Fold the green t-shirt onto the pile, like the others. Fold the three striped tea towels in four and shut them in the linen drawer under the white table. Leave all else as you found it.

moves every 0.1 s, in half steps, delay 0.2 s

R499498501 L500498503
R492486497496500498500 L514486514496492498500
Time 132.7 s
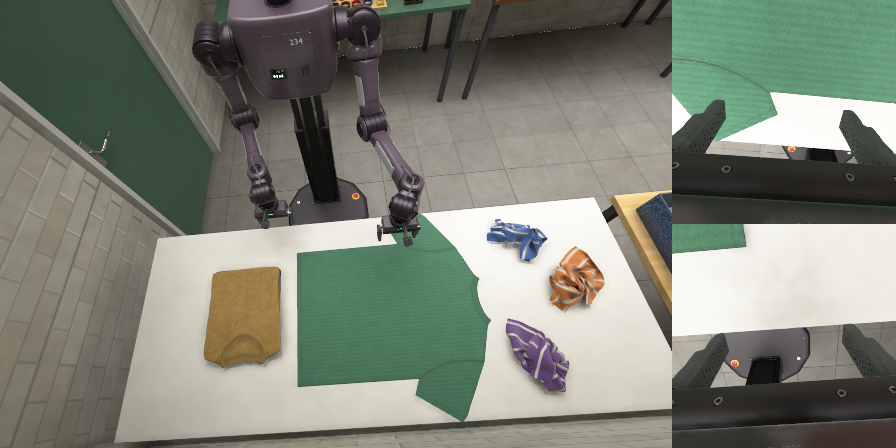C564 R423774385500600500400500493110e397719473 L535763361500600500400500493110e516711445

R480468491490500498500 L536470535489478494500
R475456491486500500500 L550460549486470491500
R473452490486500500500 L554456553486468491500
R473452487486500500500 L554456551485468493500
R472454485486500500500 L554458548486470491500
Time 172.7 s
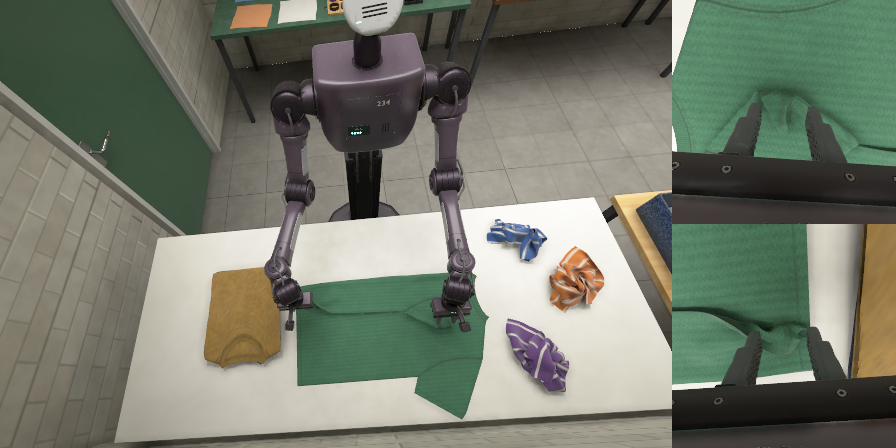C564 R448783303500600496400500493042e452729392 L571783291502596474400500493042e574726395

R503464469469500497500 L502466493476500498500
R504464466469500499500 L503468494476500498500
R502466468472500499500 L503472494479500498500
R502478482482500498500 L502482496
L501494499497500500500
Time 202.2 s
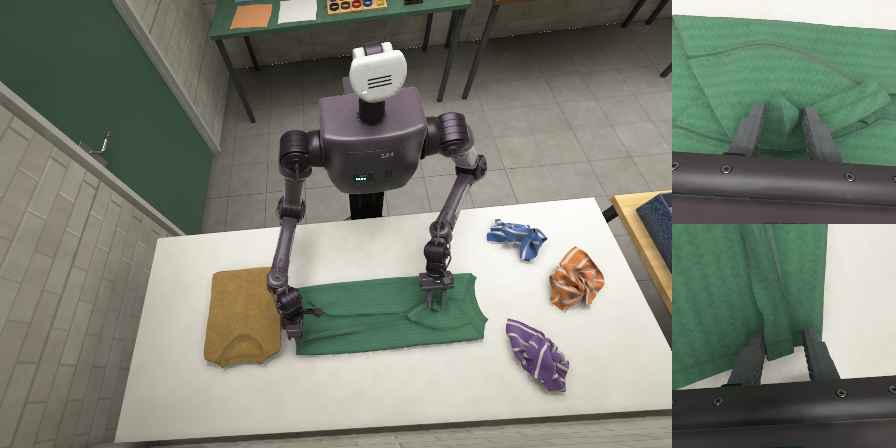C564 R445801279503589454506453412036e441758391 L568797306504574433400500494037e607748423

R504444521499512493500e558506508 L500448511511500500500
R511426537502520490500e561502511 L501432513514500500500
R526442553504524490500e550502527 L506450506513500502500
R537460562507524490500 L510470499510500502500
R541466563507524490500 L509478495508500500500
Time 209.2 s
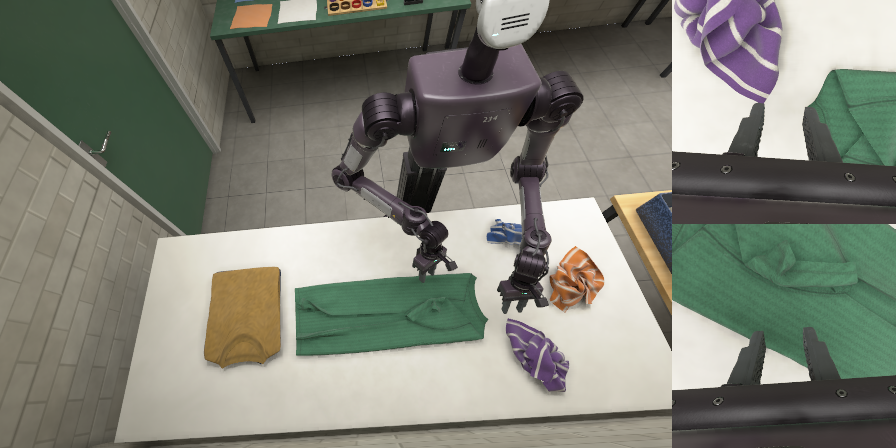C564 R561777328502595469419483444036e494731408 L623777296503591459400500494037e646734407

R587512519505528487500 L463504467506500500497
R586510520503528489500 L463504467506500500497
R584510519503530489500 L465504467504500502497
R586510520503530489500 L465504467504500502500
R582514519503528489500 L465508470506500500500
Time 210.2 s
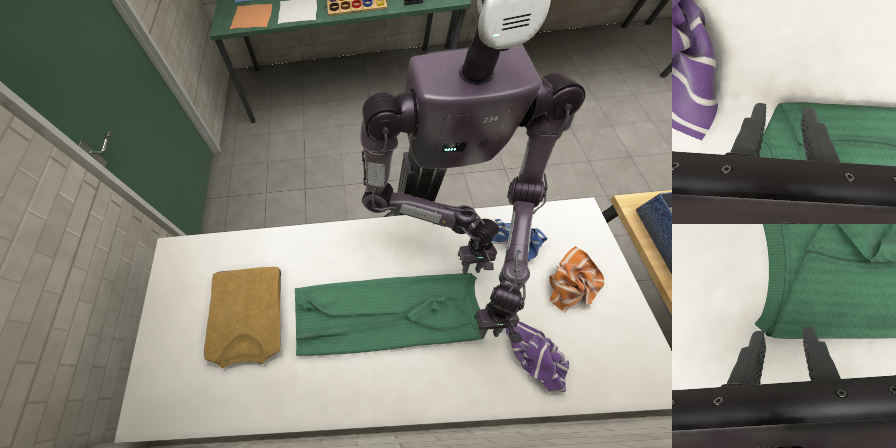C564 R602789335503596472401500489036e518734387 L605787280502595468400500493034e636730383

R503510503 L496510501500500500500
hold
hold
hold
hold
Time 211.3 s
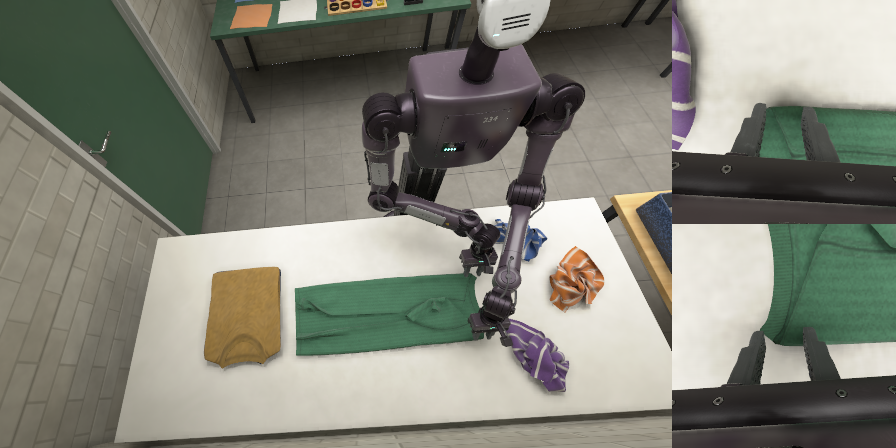C564 R605797335502596472400500493036e523734388 L602796279502595469400500493034e634728380

R490524498 L489524503501500501500
R489528497 L486528503503502500500
R490524498 L487526504503502500500
R494514500 L490514504
L497502503
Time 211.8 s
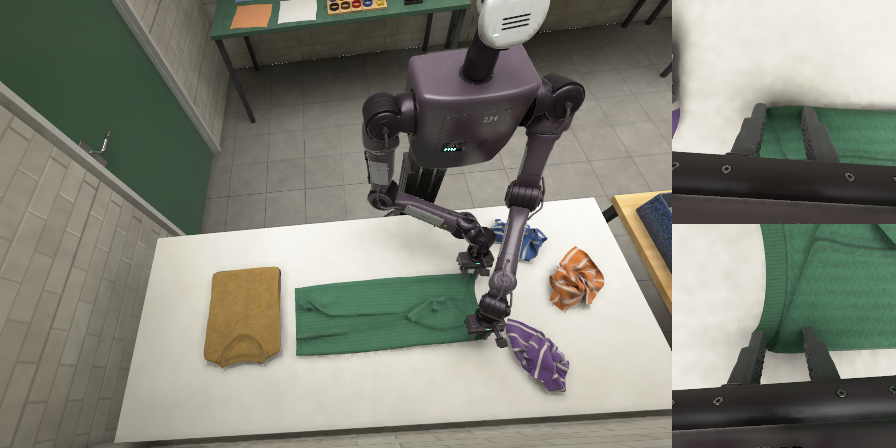C564 R603801334501596472400500493036e523734390 L601801280502596471400500494034e632727378

hold
R499500501501500499497
R499500501
hold
hold
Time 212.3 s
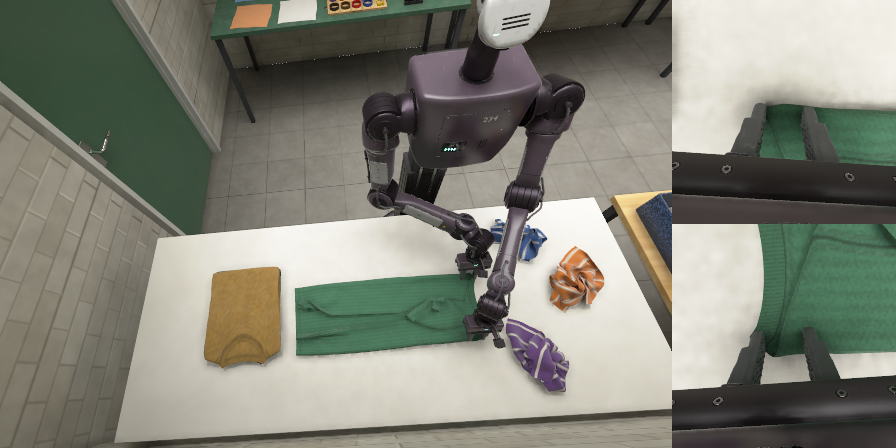C564 R602803334502596473400500493036e523734391 L599803280502596471400500494034e631727377

R499500501 L500500503
R499504501 L500502503
L500504503
R500504503
L500504503
R499504501
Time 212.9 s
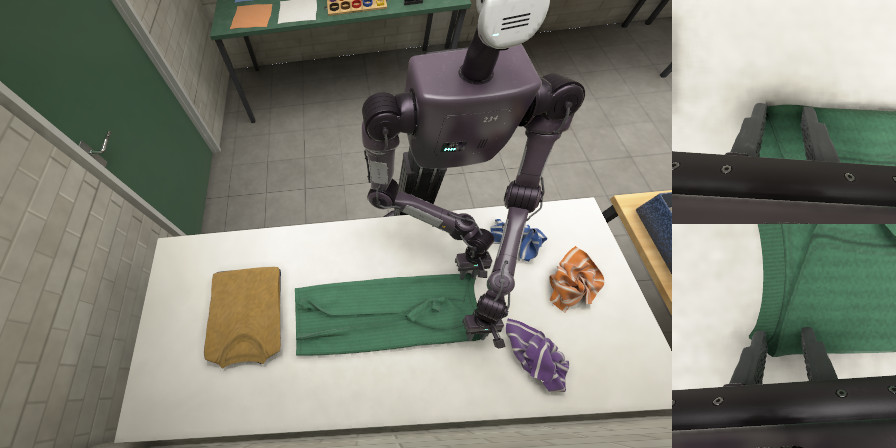C564 R602803334502596473400500493033e524734391 L599803280502596471400500494034e631727377

L500504503
R499506501
hold
R499506501500500500492 L500506503500500500490
L500504503500500500490
R499504501 L500504503501500499490
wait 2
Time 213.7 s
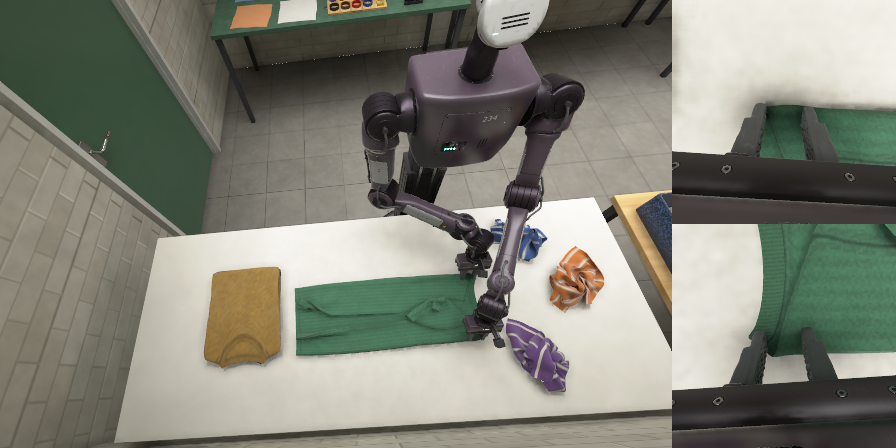C564 R602803334502596473400500493033e524734390 L599804280501596470400499494034e631727377

R500506503 L501506504500500500503
R500506503499500499492 L503506503500500500494
hold
hold
L501506504501500499490
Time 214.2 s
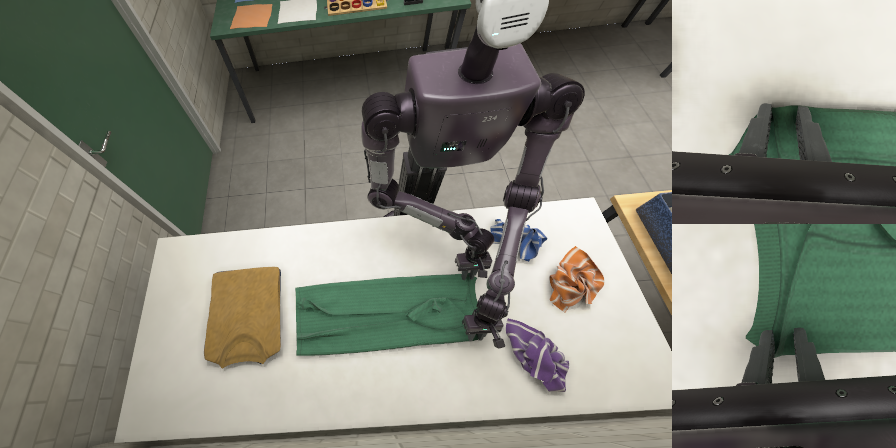C564 R602803334502596472400500494017e524734390 L599804280501596470400499494024e631727377

hold
hold
R500504503500500500494 L503506503500500497494
hold
R501506501 L504506504
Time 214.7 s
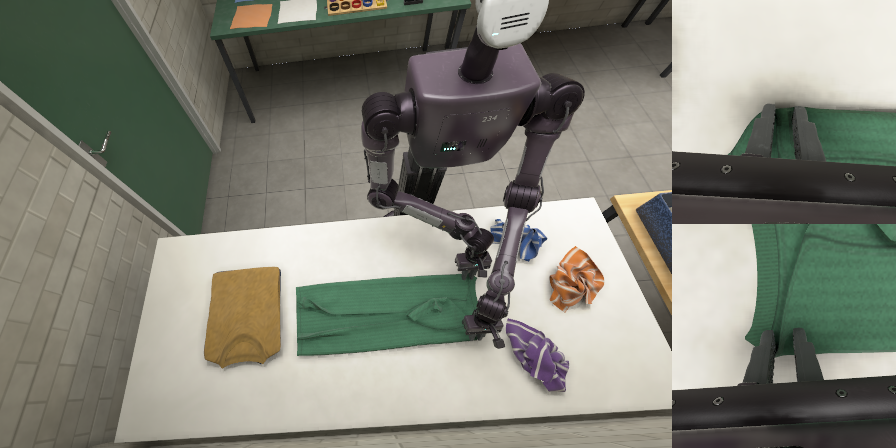C564 R602803334502596472400500494017e524734390 L599804280501596471400499494017e631727377

hold
R500506503501500499500
hold
R500504503500500500494 L504508504501500499494
R500504503500500500494 L504508504501500499494
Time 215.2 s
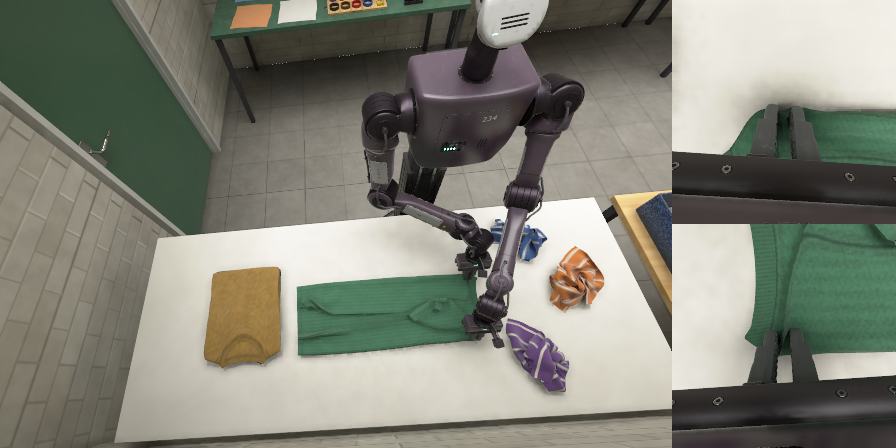C564 R602803334502596472400500494012e524734390 L599804280501595470400500494012e631727377

L504506504500498500494
hold
R499506501 L503508503501500499500
hold
hold
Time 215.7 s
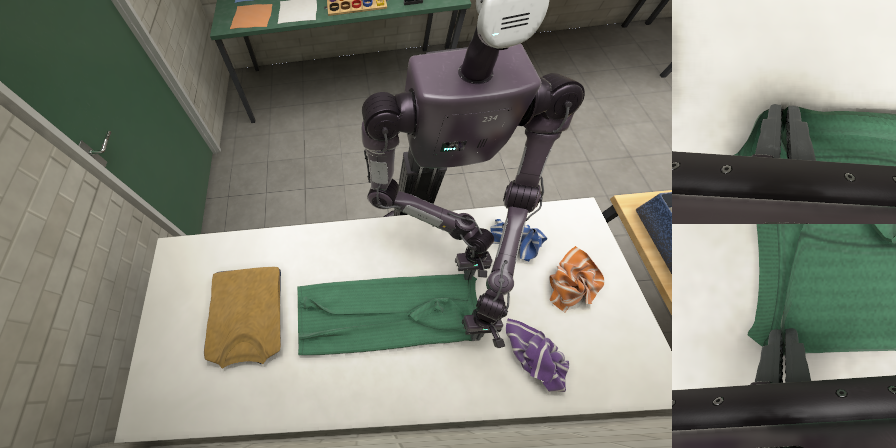C564 R602803334502596472400500494003e524734391 L599804280501595470400499493005e631727377

L504506504
hold
hold
L503508503
hold
hold
R499508501 L503506503
hold
R499506501
hold
L503508503
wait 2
R499504501 L503506503
hold
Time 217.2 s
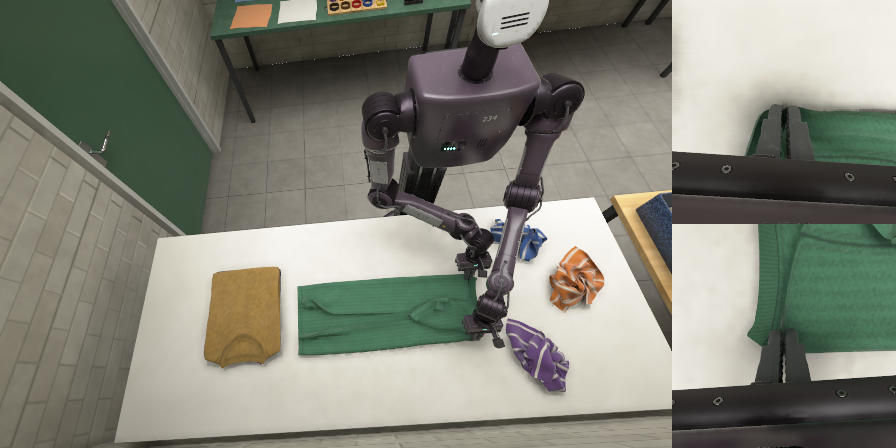C564 R602803334502596472400500494003e524734391 L599804280501596470400500494005e631727377

R499506501
hold
hold
hold
L503508503
hold
R499508501
L503506503
R497506503
hold
R499506501
hold
hold
hold
hold
R499508501 L503508503
hold
hold
R499506501 L503506503
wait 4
R499508501
L503508503
hold
R499506501
L503506503
hold
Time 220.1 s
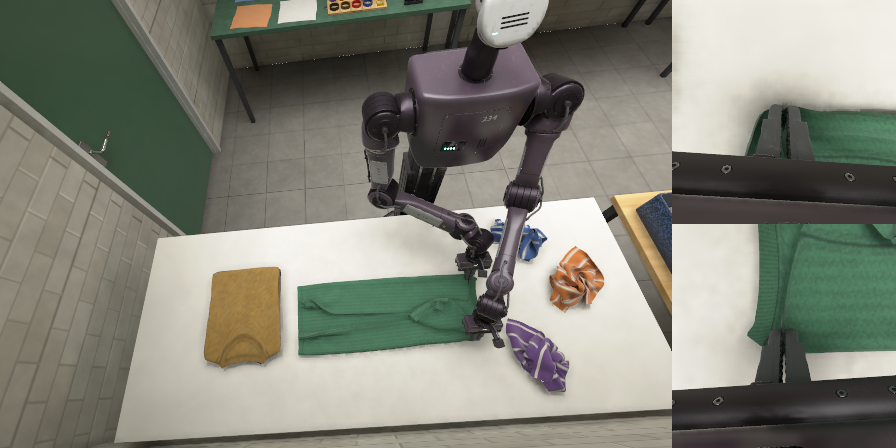C564 R602804334502596472400500494003e524734391 L599804280501596470400500494005e631727377

hold
R497508503
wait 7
R499508501501500501497 L503508503501500499497
hold
hold
hold
hold
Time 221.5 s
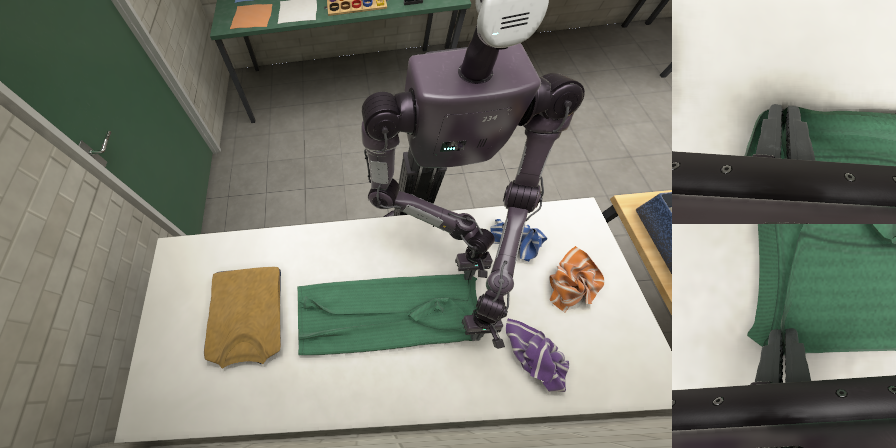C564 R602804334502596472400500494003e524734390 L599804280502596471400500494005e631727377

hold
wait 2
L503506503500500500500e514494489
Le527488479
Le529484475
Le526482472
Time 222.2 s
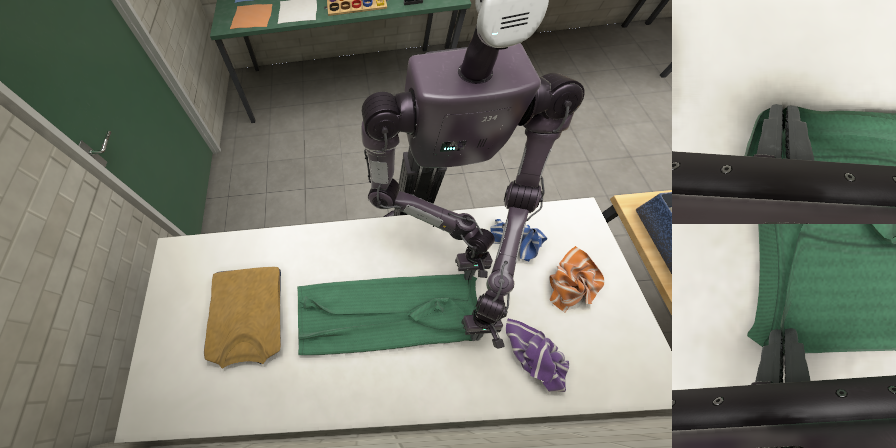C564 R602804334502596472400500494002e524734390 L599804280502595470400500494004e632726376

Le523480469
Le519478468
R497504503 L501504504e518476469
R490488501496498498500 L496488504500498500500e512484480
R480466500493498498500 L486466503499498499500
